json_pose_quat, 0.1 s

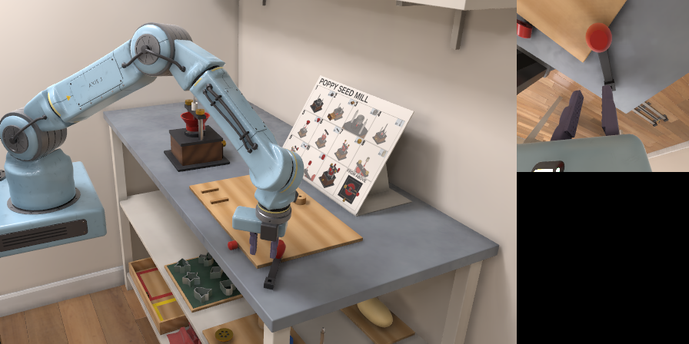R 447 -452 70, 3 12 -99, 78 -62 -5, 30. Camera 16 -1249 644, 41 82 -40, 90 -44 2
{"arm": {"position": [0.447, -0.452, 0.070], "rotation": [0.049, -0.900, -0.431, -0.041], "gripper": 0.030}}

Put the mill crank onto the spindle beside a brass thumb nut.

{"arm": {"position": [0.443, -0.480, 0.056], "rotation": [0.047, -0.900, -0.430, -0.041]}}
